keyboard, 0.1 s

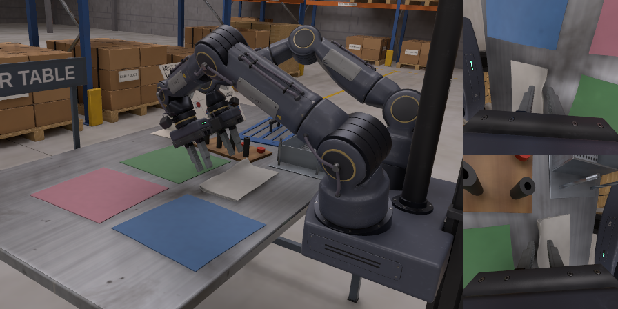R 33 429 1274, 42 87 -26, 74 -49 -46, 24. L -56 429 1130, 42 87 -26, -74 50 46, 24. Base. Camera 491, 2 33 94, 100 -5 0

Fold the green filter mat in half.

R> a2 r3 w2 j1 L> a3 r3 w2 j1
